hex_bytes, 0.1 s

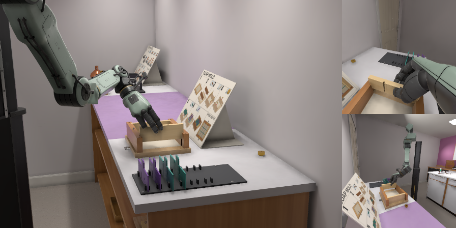R -62 449 1628, 49 86 12, 24 0 -97, 8, tips 19 42 148, 30 69 150, 8 69 150, -13 51 67. Base. Camera 559, 0 24 97, 100 1 0

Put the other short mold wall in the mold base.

7CD7FD856800800800FFF800800800800800800800800800800800800800800800
